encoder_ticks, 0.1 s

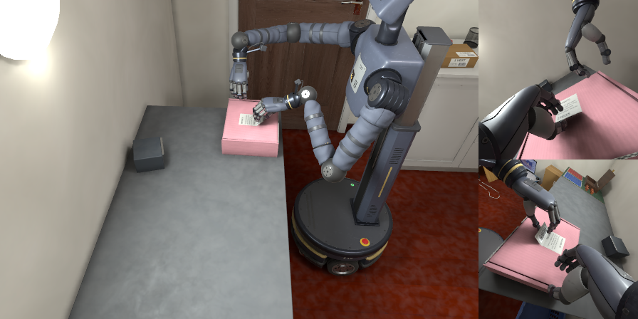R joints 73 33 -67 80 98 -81 -37, 555 -110 935, -15 -10 -98, 13 98 -12, 39, tips 15 20 124, 21 74 125, 4 74 125, -13 75 122, -28 77 109. L joints 21 13 -52 127 -24 -90 54, 483 21 908, 43 -8 -90, -90 -7 -42, 18, tips 15 -31 124, 21 -63 125, 4 -63 125, -13 -64 122, -27 -66 109. Torso joints 664. Base. Camera 518 1270 1879, 3 -71 -70, -100 -5 1
2880,2421,1281,2954,3162,1129,1629,39,15,20,124,21,74,125,4,74,125,-13,75,122,-28,77,109,2292,2192,1456,3492,1780,1024,2668,18,15,-31,124,21,-63,125,4,-63,125,-13,-64,122,-27,-66,109,664,0,0,2048

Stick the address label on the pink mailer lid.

2880,2420,1281,2956,3161,1130,1632,39,15,21,124,21,74,125,4,74,125,-13,75,122,-28,76,109,2292,2192,1456,3491,1779,1025,2668,18,15,-31,124,21,-63,125,4,-64,125,-13,-64,122,-27,-66,109,664,0,0,2048
